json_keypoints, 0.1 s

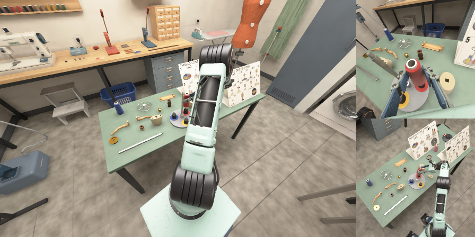R 490 -390 161, 66 39 -65, 50 -87 -1, 45. Base. Camera -17 87 705, 53 -41 -74, -61 -79 0
{"arm": {"points": [411.5, -436.6, 238.6, 474.3, -361.9, 161.5, 506.7, -418.5, 160.7]}, "base": [0.0, 0.0, 0.000]}

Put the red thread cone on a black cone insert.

{"arm": {"points": [410.4, -435.6, 236.3, 475.1, -365.3, 158.5, 503.0, -413.9, 157.9]}, "base": [-0.1, 0.0, 0.000]}
